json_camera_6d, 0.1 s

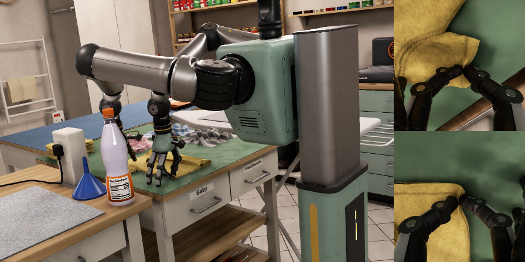R -89 142 1433, 14 95 28, -67 30 -68, 0, tips 0 -10 145, 23 79 145, 0 7 147, -23 78 145. L -271 137 1529, 12 95 31, -14 32 -94, 0, tips 0 14 145, 23 -89 140, 0 -3 147, -23 -78 145. Base. Camera 1347, -10 -97 -24
{"right": {"position": [-0.089, 0.142, 1.433], "rotation": [0.730, 0.090, -0.678, -0.669, 0.301, -0.680], "gripper": 0.000, "thumb": [0.000, -0.010, 0.145], "index": [0.023, 0.079, 0.145], "middle": [0.000, 0.007, 0.147], "ring": [-0.023, 0.078, 0.145]}, "left": {"position": [-0.271, 0.137, 1.529], "rotation": [0.984, -0.068, -0.165, -0.135, 0.320, -0.938], "gripper": 0.000, "thumb": [0.000, 0.014, 0.145], "index": [0.023, -0.089, 0.140], "middle": [0.000, -0.003, 0.147], "ring": [-0.023, -0.078, 0.145]}, "base": [0.000, 0.000, 0.000]}

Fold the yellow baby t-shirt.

{"right": {"position": [-0.088, 0.140, 1.433], "rotation": [0.731, 0.096, -0.676, -0.668, 0.306, -0.678], "gripper": 0.000, "thumb": [0.000, 0.002, 0.140], "index": [0.023, 0.079, 0.145], "middle": [0.000, -0.012, 0.137], "ring": [-0.023, 0.078, 0.145]}, "left": {"position": [-0.271, 0.136, 1.528], "rotation": [0.984, -0.068, -0.166, -0.136, 0.319, -0.938], "gripper": 0.000, "thumb": [0.000, 0.002, 0.140], "index": [0.023, -0.089, 0.140], "middle": [0.000, 0.016, 0.138], "ring": [-0.023, -0.078, 0.145]}, "base": [0.000, 0.000, 0.000]}
